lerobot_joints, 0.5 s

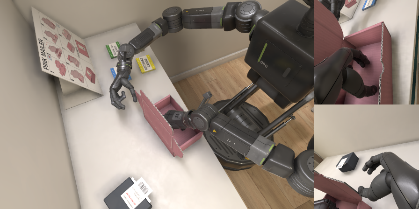R joints 75 53 -65 73 139 -39 7, 647 -209 120, -4 94 -34, 100 5 2, 39, tips 14 20 124, 24 74 125, 6 74 125, -10 40 66, -22 39 60. L joints 102 19 -101 94 77 -45 24, 520 -66 17, 0 -1 -100, -54 84 -1, 57, tips 15 -10 125, 24 -83 126, 6 -83 125, -10 -40 66, -22 -39 60. Torso joints 182. Base. Camera 731 202 781, -23 -45 -86, -85 52 -5
{"right_j1.pos": 74.9, "right_j2.pos": 52.8, "right_j3.pos": -64.8, "right_j4.pos": 73.4, "right_j5.pos": 139.4, "right_j6.pos": -39.4, "right_j7.pos": 6.8, "right_grip.pos": 41, "right_thumb_x.pos": 14.4, "right_thumb_y.pos": 19.9, "right_thumb_z.pos": 124.0, "right_index_x.pos": 24.2, "right_index_y.pos": 73.9, "right_index_z.pos": 125.3, "right_middle_x.pos": 5.9, "right_middle_y.pos": 73.9, "right_middle_z.pos": 125.0, "right_ring_x.pos": -10.1, "right_ring_y.pos": 40.2, "right_ring_z.pos": 65.6, "right_little_x.pos": -21.7, "right_little_y.pos": 38.9, "right_little_z.pos": 59.8, "left_j1.pos": 102.1, "left_j2.pos": 19.4, "left_j3.pos": -100.6, "left_j4.pos": 94.0, "left_j5.pos": 77.2, "left_j6.pos": -44.8, "left_j7.pos": 24.1, "left_grip.pos": 60, "left_thumb_x.pos": 15.0, "left_thumb_y.pos": -10.4, "left_thumb_z.pos": 124.6, "left_index_x.pos": 23.9, "left_index_y.pos": -82.7, "left_index_z.pos": 125.5, "left_middle_x.pos": 6.2, "left_middle_y.pos": -82.6, "left_middle_z.pos": 125.3, "left_ring_x.pos": -10.2, "left_ring_y.pos": -40.3, "left_ring_z.pos": 66.1, "left_little_x.pos": -21.5, "left_little_y.pos": -39.3, "left_little_z.pos": 59.5, "t1.pos": 182.3, "forward.pos": 0.0, "left.pos": 0.0, "turn_left.pos": 0.0}

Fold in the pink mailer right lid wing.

{"right_j1.pos": 69.3, "right_j2.pos": 59.9, "right_j3.pos": -64.6, "right_j4.pos": 90.8, "right_j5.pos": 140.3, "right_j6.pos": -27.5, "right_j7.pos": 4.9, "right_grip.pos": 45, "right_thumb_x.pos": 15.9, "right_thumb_y.pos": 16.6, "right_thumb_z.pos": 124.5, "right_index_x.pos": 23.2, "right_index_y.pos": 75.0, "right_index_z.pos": 125.3, "right_middle_x.pos": 7.0, "right_middle_y.pos": 75.0, "right_middle_z.pos": 125.0, "right_ring_x.pos": -10.2, "right_ring_y.pos": 40.1, "right_ring_z.pos": 65.6, "right_little_x.pos": -20.8, "right_little_y.pos": 38.6, "right_little_z.pos": 59.2, "left_j1.pos": 101.0, "left_j2.pos": 19.3, "left_j3.pos": -101.2, "left_j4.pos": 93.5, "left_j5.pos": 76.4, "left_j6.pos": -44.1, "left_j7.pos": 23.9, "left_grip.pos": 59, "left_thumb_x.pos": 15.0, "left_thumb_y.pos": -11.0, "left_thumb_z.pos": 124.7, "left_index_x.pos": 23.9, "left_index_y.pos": -82.5, "left_index_z.pos": 125.5, "left_middle_x.pos": 6.2, "left_middle_y.pos": -83.0, "left_middle_z.pos": 125.5, "left_ring_x.pos": -10.3, "left_ring_y.pos": -40.3, "left_ring_z.pos": 66.1, "left_little_x.pos": -21.5, "left_little_y.pos": -38.5, "left_little_z.pos": 58.9, "t1.pos": 182.5, "forward.pos": -0.1, "left.pos": 0.0, "turn_left.pos": 0.0}
